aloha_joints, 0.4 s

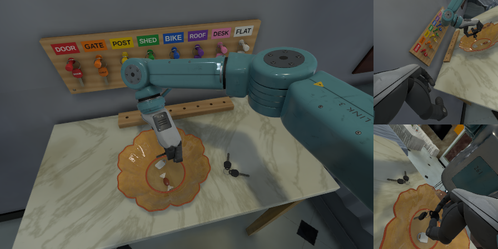R joints 96 2 -98 64 117 -105 -131, 444 -32 79, -1 2 -100, -97 -25 0, 9, tips 17 29 107, 18 63 108, 6 43 65. L joints 115 90 -88 110 106 -70 -17, 451 399 238, -1 0 -100, -80 61 1, 20, tips 17 -22 106, 17 -72 108, 6 -44 74. Torso joints 233. Base. Head -13 49. Camera 175 -17 504, 64 -14 -75, -22 -98 0
[2.005, 1.570, -1.531, 1.917, 1.853, -1.220, -0.299, 0.21, 0.017, -0.022, 0.106, 0.017, -0.072, 0.108, 0.006, -0.044, 0.074, 1.680, 0.038, -1.714, 1.118, 2.050, -1.832, -2.292, 0.09, 0.017, 0.029, 0.107, 0.018, 0.063, 0.108, 0.006, 0.043, 0.065, 0.233, 0.000, 0.000, 0.000, -0.219, 0.854]

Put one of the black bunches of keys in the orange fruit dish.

[2.005, 1.570, -1.531, 1.917, 1.853, -1.220, -0.299, 0.21, 0.017, -0.022, 0.106, 0.017, -0.072, 0.108, 0.006, -0.044, 0.074, 1.585, -0.057, -1.658, 1.021, 2.033, -1.749, -2.353, 0.05, 0.017, 0.031, 0.105, 0.018, 0.059, 0.106, 0.006, 0.043, 0.065, 0.233, 0.000, 0.000, 0.000, -0.219, 0.854]
